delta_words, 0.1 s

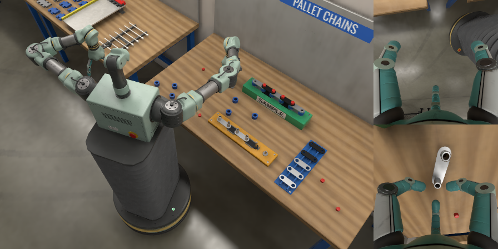R 205 1423 1337, 0 100 0, -100 0 -4, 44, tips 0 -30 132, 26 15 133, -26 15 133. L -545 1285 1288, 0 100 0, 93 0 -36, 142, tips 0 82 147, 71 -41 147, -71 -41 147. Base. Camera 2294, -3 83 56, 100 4 0

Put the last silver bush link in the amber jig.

R left 1 down 5 near 1 ccw 1 close 5t500503500i495497500m504498500 L right 0 B500500500
